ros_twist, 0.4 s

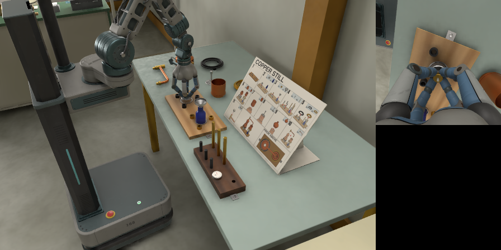R 412 -101 777, 1 0 -100, 85 -53 1, 16, tips 0 -18 156, 16 0 157, 0 17 157, -18 0 156. Base. Camera -124 -1236 1534, 34 72 -60, 89 -46 -4

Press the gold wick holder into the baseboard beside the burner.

twist: {linear: {x: 0.001, y: 0.001, z: 0.029}, angular: {x: 0.00, y: 0.00, z: 0.00}}
gripper: {position: 0.016}
thumb: {thumb_x: 0.000, thumb_y: -0.068, thumb_z: 0.039}
index: {index_x: 0.100, index_y: 0.000, index_z: 0.072}
middle: {middle_x: 0.000, middle_y: 0.101, middle_z: 0.074}
ring: {ring_x: -0.100, ring_y: 0.000, ring_z: 0.070}
cmd_vel: {linear: {x: 0.000, y: 0.000}, angular: {z: 0.000}}
